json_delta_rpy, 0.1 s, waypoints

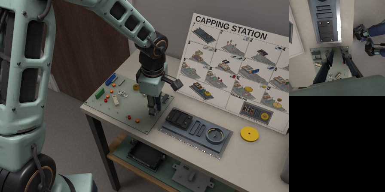R 364 -276 72, 1 -1 -100, -91 40 -1, 28. Base. Camera -205 -255 775, 67 1 -74, -5 -100 -6

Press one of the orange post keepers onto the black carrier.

{"arm": {"position": {"x": 7.4, "y": 49.7, "z": -5.0}, "rotation": {"roll": 0.6, "pitch": 0.1, "yaw": 3.3}, "grip": 0.14}, "base": {"forward": -0.3, "left": -0.6, "turn_left": 0.1}}
